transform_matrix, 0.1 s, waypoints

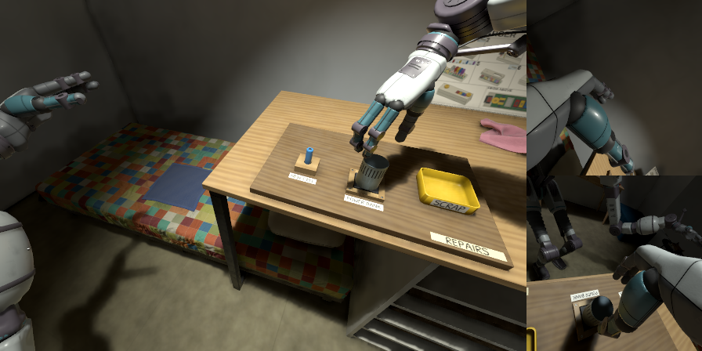R 620 -320 164, -2 0 -100, -34 94 1, 90, tips 22 3 154, 30 113 155, 6 114 154. L 776 322 247, 33 -93 17, -94 -33 7, 119, tips 21 14 152, 30 -130 154, 6 -130 154. Base. Camera 259 -10 435, 72 -9 -69, -12 -99 0
right matrix: -0.940 -0.341 -0.019 0.620 -0.341 0.940 0.000 -0.320 0.018 0.006 -1.000 0.164; gripper: 0.090; thumb: 0.022 0.003 0.154; index: 0.030 0.113 0.155; middle: 0.006 0.114 0.154
left matrix: 0.005 -0.943 0.334 0.776 0.186 -0.327 -0.926 0.322 0.982 0.067 0.174 0.247; gripper: 0.119; thumb: 0.021 0.014 0.152; index: 0.030 -0.130 0.154; middle: 0.006 -0.130 0.154
base: 0.000 0.000 0.000

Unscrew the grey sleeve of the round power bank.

right matrix: -0.985 -0.175 -0.007 0.616 -0.175 0.985 0.010 -0.316 0.006 0.011 -1.000 0.107
left matrix: 0.006 -0.942 0.335 0.776 0.187 -0.328 -0.926 0.322 0.982 0.068 0.174 0.246
